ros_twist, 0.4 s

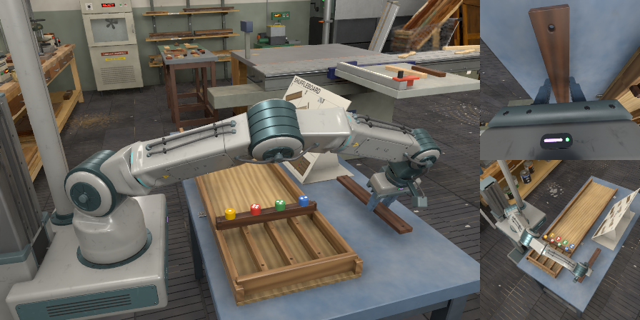R 732 29 903, -4 44 -90, -100 -9 0, 35. Base. Camera 242 -706 1419, 15 90 -42, 98 -18 -3

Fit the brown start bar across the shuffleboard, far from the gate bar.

twist: {linear: {x: -0.176, y: 0.042, z: 0.148}, angular: {x: 0.00, y: 0.00, z: -0.45}}
gripper: {position: 0.025}
cmd_vel: {linear: {x: 0.000, y: 0.000}, angular: {z: 0.000}}
